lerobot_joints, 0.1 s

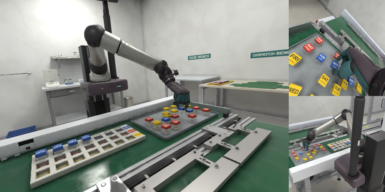R joints 18 68 63 97 -112 51 85, 595 216 64, 0 0 -100, 99 13 0, 14, tips 15 27 124, 15 66 125, 7 44 67, -10 40 60, -21 41 54. Torso joints 751. Base. Camera 1067 -345 286, -80 56 -21, 59 81 -8
{"j1.pos": 18.3, "j2.pos": 68.0, "j3.pos": 62.6, "j4.pos": 97.3, "j5.pos": -111.9, "j6.pos": 50.5, "j7.pos": 85.4, "grip.pos": 14, "thumb_x.pos": 15.2, "thumb_y.pos": 26.6, "thumb_z.pos": 124.1, "index_x.pos": 15.0, "index_y.pos": 66.4, "index_z.pos": 125.4, "middle_x.pos": 6.8, "middle_y.pos": 44.2, "middle_z.pos": 67.0, "ring_x.pos": -10.0, "ring_y.pos": 40.3, "ring_z.pos": 59.9, "little_x.pos": -21.1, "little_y.pos": 40.6, "little_z.pos": 53.9, "t1.pos": 750.7, "forward.pos": 0.0, "left.pos": 0.0, "turn_left.pos": 0.0}

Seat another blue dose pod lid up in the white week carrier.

{"j1.pos": 22.6, "j2.pos": 65.1, "j3.pos": 63.7, "j4.pos": 100.5, "j5.pos": -110.2, "j6.pos": 49.6, "j7.pos": 84.2, "grip.pos": 0, "thumb_x.pos": 16.2, "thumb_y.pos": 40.0, "thumb_z.pos": 121.0, "index_x.pos": 16.8, "index_y.pos": 53.1, "index_z.pos": 121.9, "middle_x.pos": 6.8, "middle_y.pos": 44.1, "middle_z.pos": 65.1, "ring_x.pos": -10.1, "ring_y.pos": 41.3, "ring_z.pos": 57.7, "little_x.pos": -21.0, "little_y.pos": 40.6, "little_z.pos": 52.6, "t1.pos": 750.6, "forward.pos": -0.1, "left.pos": 0.0, "turn_left.pos": 0.0}
